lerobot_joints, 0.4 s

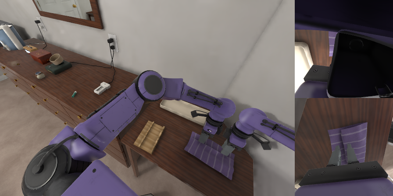R joints 101 26 62 81 -40 -92 -17, 521 -124 48, -20 -1 -98, -98 -4 20, 23. L joints 105 -2 51 64 -22 -84 -15, 517 -17 46, -20 0 -98, -98 -2 20, 20. Torso joints 708. Base. Camera 118 48 631, 58 40 -71, 57 -82 0
{"right_j1.pos": 100.7, "right_j2.pos": 25.8, "right_j3.pos": 62.4, "right_j4.pos": 81.5, "right_j5.pos": -39.9, "right_j6.pos": -92.1, "right_j7.pos": -16.5, "right_grip.pos": 24, "left_j1.pos": 105.1, "left_j2.pos": -2.1, "left_j3.pos": 50.8, "left_j4.pos": 64.5, "left_j5.pos": -21.8, "left_j6.pos": -84.1, "left_j7.pos": -15.3, "left_grip.pos": 21, "t1.pos": 708.3, "forward.pos": 0.0, "left.pos": 0.0, "turn_left.pos": 0.0}

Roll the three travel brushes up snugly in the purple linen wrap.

{"right_j1.pos": 99.7, "right_j2.pos": 23.9, "right_j3.pos": 62.8, "right_j4.pos": 78.5, "right_j5.pos": -39.4, "right_j6.pos": -92.6, "right_j7.pos": -17.1, "right_grip.pos": 21, "left_j1.pos": 104.4, "left_j2.pos": -2.1, "left_j3.pos": 50.7, "left_j4.pos": 62.3, "left_j5.pos": -21.3, "left_j6.pos": -85.4, "left_j7.pos": -16.1, "left_grip.pos": 21, "t1.pos": 708.3, "forward.pos": 0.0, "left.pos": 0.0, "turn_left.pos": 0.0}
